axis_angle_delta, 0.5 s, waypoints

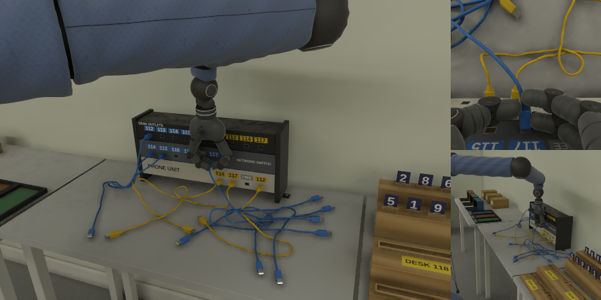R 799 -300 114, 11 3 -99, 12 99 4, 4, tips 0 -17 159, 15 4 160, -15 15 161. Base. Camera -197 -680 624, 87 29 -39, 30 -95 -4

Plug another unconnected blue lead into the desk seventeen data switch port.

position: 1.0 -0.1 0.1; rotation: 0.04 0.06 1.00 1.9; gripper: 0.0; thumb: 0.0 2.1 -1.4; index: 0.0 -1.7 -1.1; middle: 0.0 -1.9 -1.0
base: 0.0 0.0 0.0
